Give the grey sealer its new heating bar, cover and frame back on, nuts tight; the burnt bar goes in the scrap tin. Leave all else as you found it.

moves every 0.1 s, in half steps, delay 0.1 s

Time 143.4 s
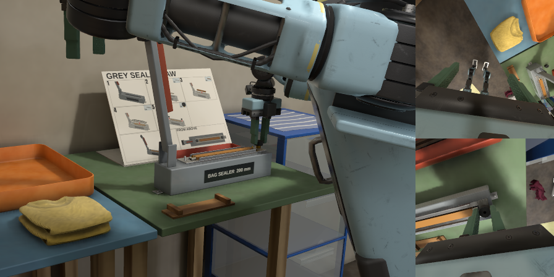C513 R547590609500600500593499537025e617551580 L454521468501600500514500599110e476494400

R505498504498620501500
R505498504498620501500
R505498504501620502500
R505498504500620500500e477540480
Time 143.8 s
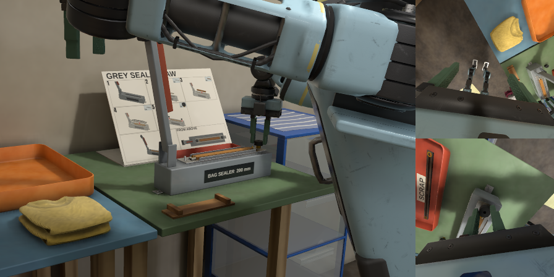C513 R547590609500600500587500451025e612560576 L454521468501600500514500599110e476494400

R505498504500620500500e482528487
R505498504500620500500e493512495
R505498504500594500500e500502500
R505498504500546500500
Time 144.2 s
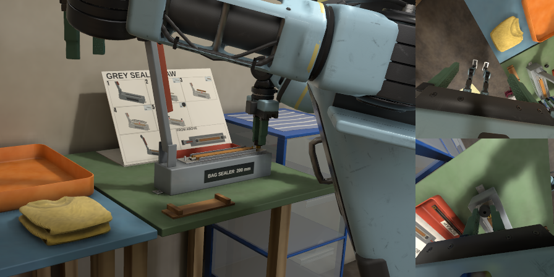C513 R547590609500600500524500403025e610564574 L454521468501600500514500599110e476494400

hold
hold
R501500502500500500500
hold
hold
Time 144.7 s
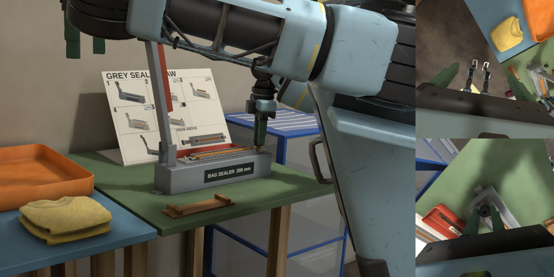C513 R547590609499600500520500402025e610564574 L454521468501600500514500599110e476494400

hold
R500500500
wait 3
R501500502500492500510
R502500504502454499508
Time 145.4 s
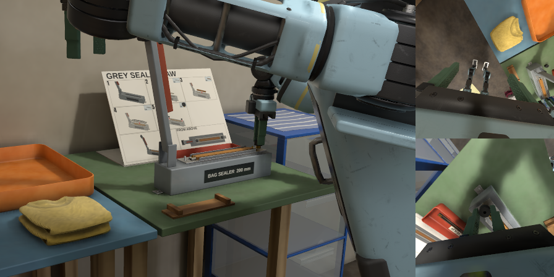C513 R547590609499600500522500403026e610564574 L454521468501600500514500599110e476494400

R505498504504410498500
R504498503502388499500
R500500500502382499500
R499500498502382499500e521454519
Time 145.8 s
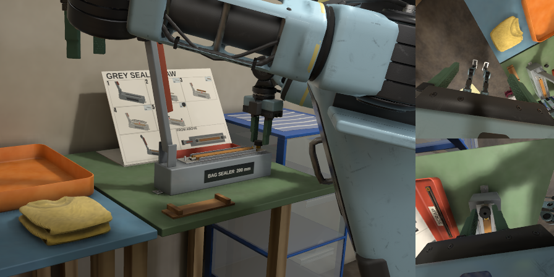C513 R548590610500600501584500445033e615556578 L454521468501600500514500599110e476494400

R499500498502384499500
R500500500502384499500
R500500500502382499500
R500500500502384499500
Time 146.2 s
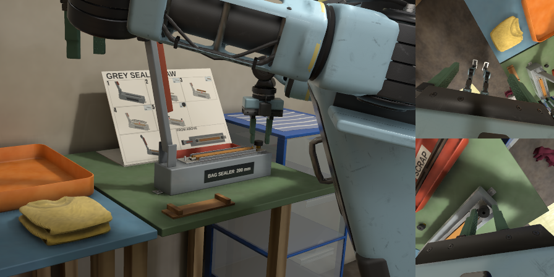C513 R548590610500600501595500531033e618547581 L454521468501600500514500599110e476494400

R497500499502384499500
R500500500502382499500
R500500500502382499500e505464513
R500500500502384499500
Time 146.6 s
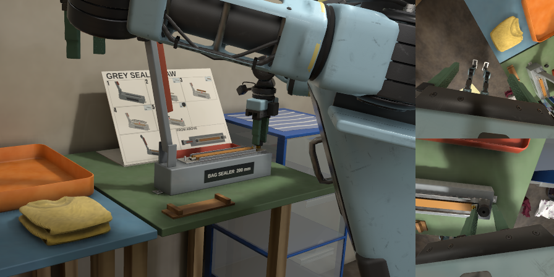C513 R548590610500600501537499593033e620540583 L454521468501600500514500599110e476494400

R499500498502384499500
R499500498502384499500
R500500500502384499500
R500500500502382499500
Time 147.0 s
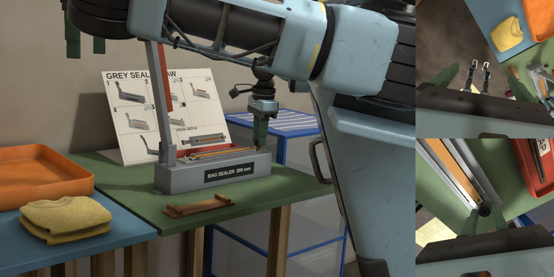C513 R548590609500600500452500588033e621535585 L454521468501600500514500599110e476494400

R500500500502382499500e500472509
R500500500502384499500
R500500500500384500500
R500500500501384502500
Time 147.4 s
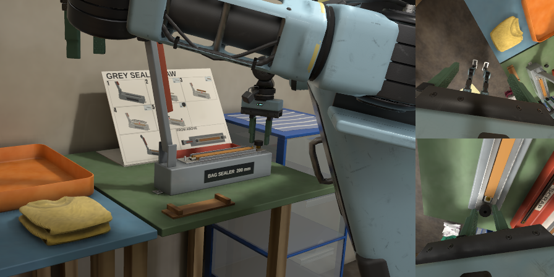C513 R548590609500600500402500518033e621530586 L454521468501600500514500599110e476494400

R500500500503384501500
R500500500502384499500e503480505
R500500500502390499485
R500500500502428499500
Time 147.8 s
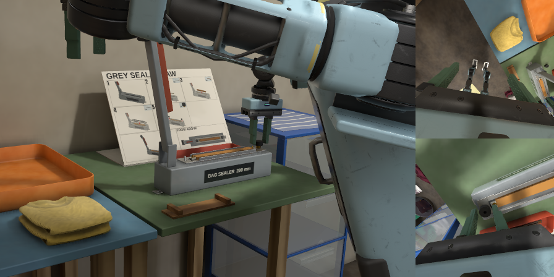C513 R548590610500600500422501437033e621527587 L454521468501600500514500599110e476495400

R500500500500476500500e503510496
R501500502500534500500e501526493
R501500502500580500500
R501500502498604501500
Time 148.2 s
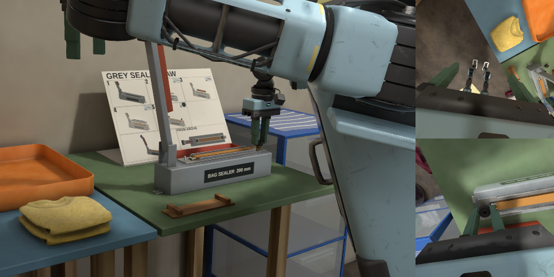C513 R548590609500600500413501451025e621531586 L454520468501600500514500599110e476494400

R501500502498614501504
R501498502498618501500
R501498502498620501500
R501498502498616501500e498512496
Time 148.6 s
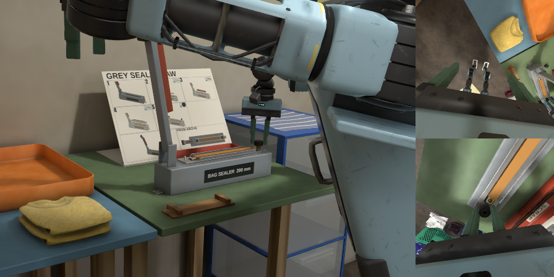C513 R548590609501600500406500535025e620536585 L454521468501600500514500599110e476494400

R504498503498612501500
R504498503498612501500e499516494
R504498503500616500500
R504498503500618500500
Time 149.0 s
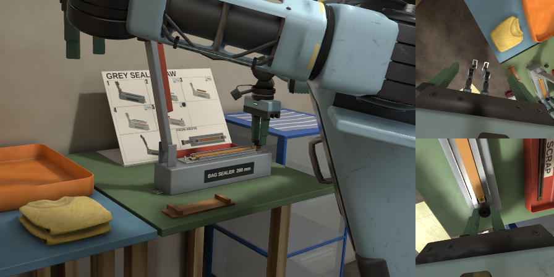C513 R547590609500600500465500594025e620539584 L454521468501600500514500599110e476494400

R504498503497618499500
R504498503497618499500
R504498503497620499500e495526491
R504498503498620501500
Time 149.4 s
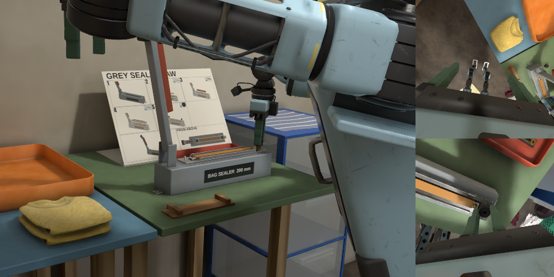C513 R547590609500600500550500587025e619545582 L454521468501600500514500599110e476494400

R504498503498620501500
R504498503498620501500
R505498504498618501500
R505498504498620501500
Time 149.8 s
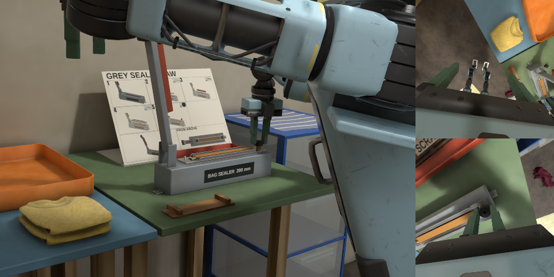C513 R547590609500600500599500516025e616553579 L454521468501600500514500599110e476494400

R505498504498620501500
R505498504498620501500
R505498504498620501500e478538482
R505498504500620500500e482526487
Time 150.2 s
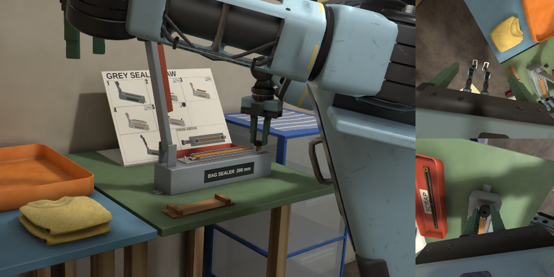C513 R547590609500600499574500433025e611562575 L454521468501600500514500599110e476494400

R505498504500620500500e492512493
R505498504500594500500e499502498
R505498504500546500500
R502498504502512499504
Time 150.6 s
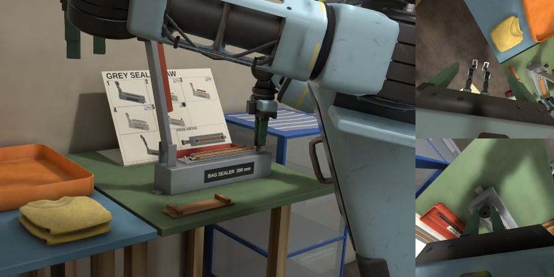C513 R548590609500600499520500402024e610564574 L454521468501600500514500599110e476494400

hold
hold
R500498504
hold
hold
R500500500500500500500
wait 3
R499500503502452499510
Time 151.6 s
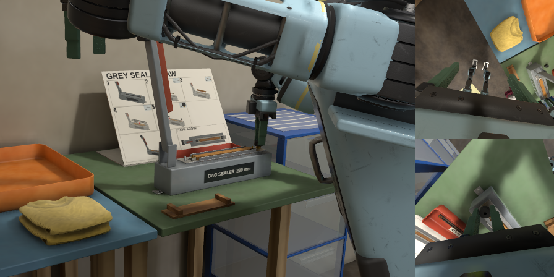C513 R548590609500600500519500402023e610564574 L454521468501600500514500599110e476494400

R500498504502402499500
R501498502502384499500
R500500500502384499500
R497500499503384501500e522456518
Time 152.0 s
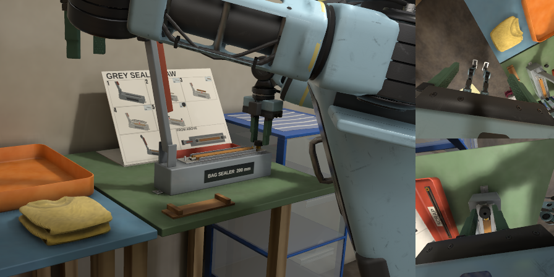C513 R548590610501600500584500445033e615556578 L454521468501600500514500599110e476494400

R499500498500384500500
R500500500502384499500
R500500500502382499500
R500500500502382499500
